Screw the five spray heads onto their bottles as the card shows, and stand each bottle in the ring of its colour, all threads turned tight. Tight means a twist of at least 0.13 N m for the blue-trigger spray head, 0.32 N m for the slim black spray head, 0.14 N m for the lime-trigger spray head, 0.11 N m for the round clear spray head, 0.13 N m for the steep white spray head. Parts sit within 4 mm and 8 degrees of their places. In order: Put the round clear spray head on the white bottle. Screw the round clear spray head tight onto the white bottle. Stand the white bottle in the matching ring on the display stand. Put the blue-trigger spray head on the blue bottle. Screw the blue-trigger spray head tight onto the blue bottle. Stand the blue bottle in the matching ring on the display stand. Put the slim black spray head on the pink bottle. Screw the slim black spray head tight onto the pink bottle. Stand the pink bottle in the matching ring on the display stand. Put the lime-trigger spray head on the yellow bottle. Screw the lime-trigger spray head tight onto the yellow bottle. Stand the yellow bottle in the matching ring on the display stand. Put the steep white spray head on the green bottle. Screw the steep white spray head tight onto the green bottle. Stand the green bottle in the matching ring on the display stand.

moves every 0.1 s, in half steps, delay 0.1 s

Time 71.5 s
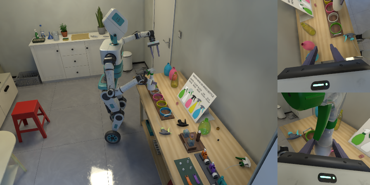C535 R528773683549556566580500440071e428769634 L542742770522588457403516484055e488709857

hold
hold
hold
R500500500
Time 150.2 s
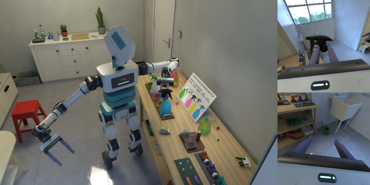C535 R376775457573555460452500412099e338752557 L537712541482521404402500518031e576713674

L500498500498500501500
hold
hold
B499500500
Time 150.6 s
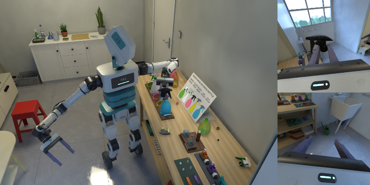C535 R376775457573555460452500412099e338752557 L536711541481519404402500519031e575713675

B494500497
L500500500 B486500493
B475500488
B465501483
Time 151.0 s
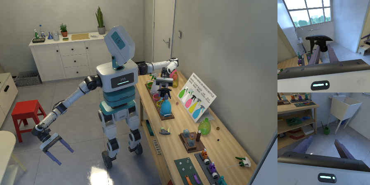C535 R373775459573555459451500413099e336752560 L534712542480519404402499520031e574713676

B457501478
R497498503 B449501475
L498500501 B443501472
B438502469
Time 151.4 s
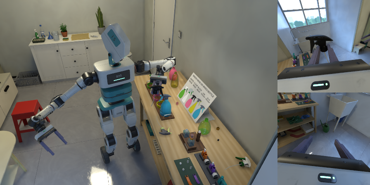C535 R354775480570555455445500416099e323752583 L520712553475519405403499526031e569713684

B435502467
B433502467
B433502467
B434502467
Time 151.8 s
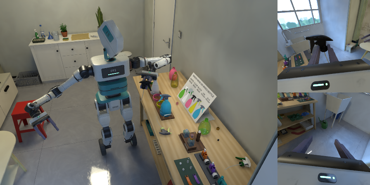C535 R327775516565555448437500422099e306752621 L499712571465519408406500535031e561713696

B437502468
B441502471
B447502474
B455501477
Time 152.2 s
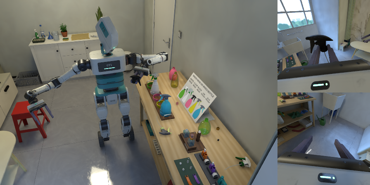C535 R304775553560555442430500428099e294752659 L481711591457519412410500544031e554713710

B463500481
B472500486
R503502497 L501500497 B482500491
B492500496
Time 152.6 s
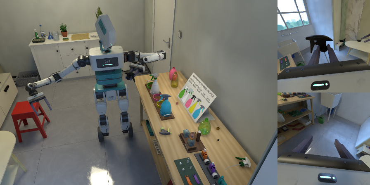C535 R291774576556555438426500433099e288752683 L470711604452519414413500549031e551713718

B495500503
B490500513
B481500525
R501496502 L503498508500500500500 B472499537
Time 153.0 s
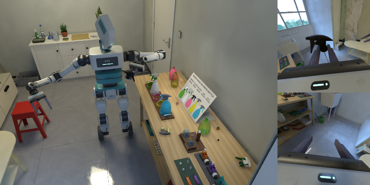C535 R292775578557555439427500432099e287752685 L471712607452519414413500549031e550713723

B464499546
B458498555
R501498502 B452497562
L501498502 B447497569
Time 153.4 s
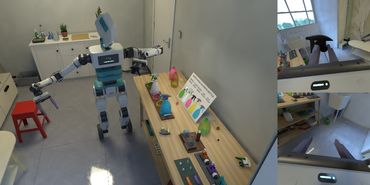C535 R309775578565555447437500423099e290752683 L482712631464519409407499536031e545713756

R500500500 B444496573
B442496576
B441496578
L498500501 B441496578
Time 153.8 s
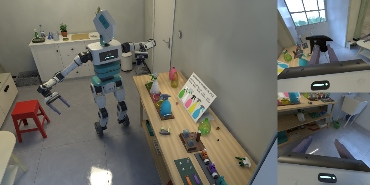C535 R337775582574555463455500411099e294752681 L494711673485519403401499515031e527713808

B443495575
B446496571
B450497566
B455498560
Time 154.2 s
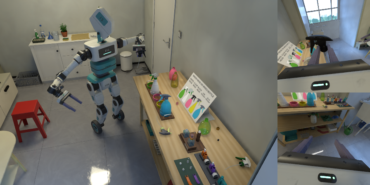C535 R363774593581555481477500403099e299752679 L495711717508519402400500492031e496713857

B461498551
R497502499 B468498541
L501500496 B476499531
B485500521
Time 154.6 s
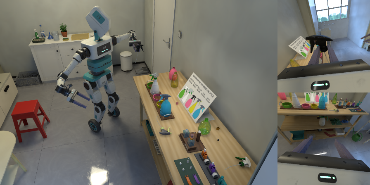C535 R379774604583555494492500400099e303752679 L490711748523519405403500476031e469713886

L503502497 B494500510
R497502499 L502502495 B503500507
R497502497 B511500516
R504500499 B520501531
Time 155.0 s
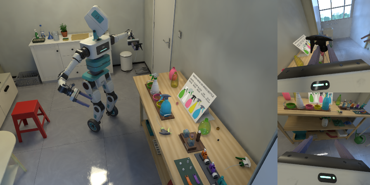C535 R384774607583555497497500400099e305752678 L488711755528519406404500472031e462713892

L503502503 B528501546
B534502557
R503502501 B539502564
R503502501 B542503569
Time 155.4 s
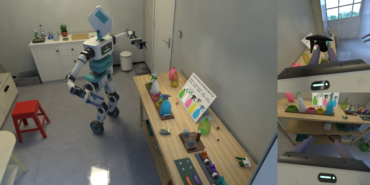C535 R418774605583555508510500400099e330752666 L502711765539519410408500460031e458713898

B544503572
L501500502 B544503572
R500498500 B542503569
B538503562
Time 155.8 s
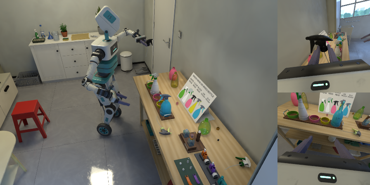C535 R474775612579555526531500405099e375752652 L522712787558519421419499441031e450713906

R498498501 B532502552
B524501541
R495498498 L497498499 B516500528
L497498497 B508500513
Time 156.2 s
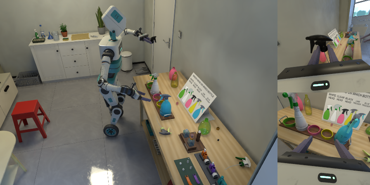C535 R515775625574556539546500411099e410751649 L534712806570519431430499429031e443713912

R495500498 L499498496
hold
hold
hold
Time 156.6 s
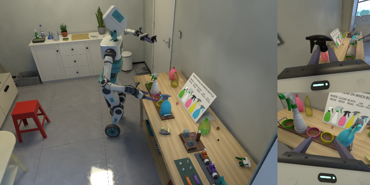C535 R520775627573555540548500412099e415752649 L534711808571519433432500427031e443713913

hold
hold
hold
hold
Re500500500 Le502508499
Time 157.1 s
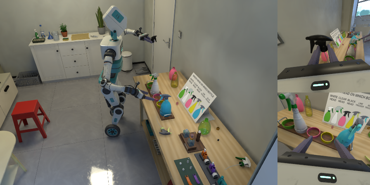C535 R520775627573555540548500412099e415752649 L535711808571519433432500427031e442713913

hold
Re500500500 Le504516499
hold
Re502500499 Le506520498
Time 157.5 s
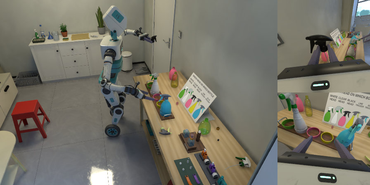C535 R520775627573555540548500412099e415752649 L535712808571519433432500427031e443715912

Le504522499
Le507522495
Le509526495
Le509530495
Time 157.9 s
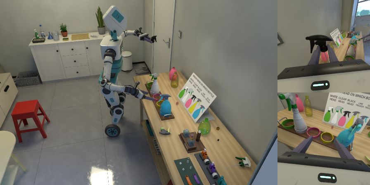C535 R520775627573555540548500412099e415752649 L535711808571519433431499427031e444719912

Le509534495
Le512540491
Le516548486
Le520556480
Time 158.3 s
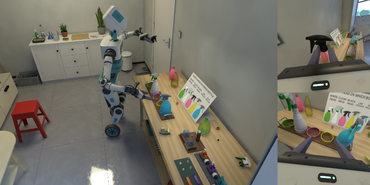C535 R520775627573555540548500412099e415752649 L535711808571519433431500427031e446727910

Le523564475
Le526570467
Le530572459
Le532572452
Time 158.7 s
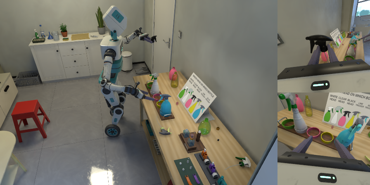C535 R520775627573555540548500412099e415752649 L535711808571519433431499427031e451740905

Le528560454
hold
hold
hold
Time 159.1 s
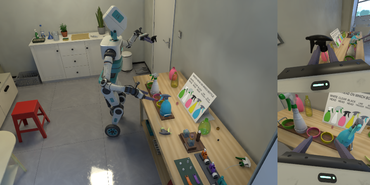C535 R520775627573555540548500412099e415752649 L535712808571519433431499427031e456752897

R507468512504498501522 L511478519496502499500
R511436526509494501500 L521458541492502501500e502488506
R516412537513492500500 L515446560e500478513
R518404543515490499500 L503442567
